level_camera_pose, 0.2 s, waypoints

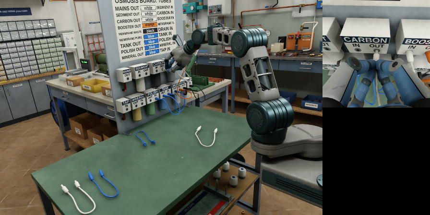R 24 232 1250, -59 60 54, 79 57 23, 2, tips 0 -10 158, 9 0 159, 0 11 159, -14 0 159. Base. Camera 538, -3 34 94, 100 8 0
R506558562441560554579557523002t500500500i500500500m500500500r500500500 B500500500

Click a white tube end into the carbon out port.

R506558563441560554579557523000t500506497i487500493m500487493r512500494
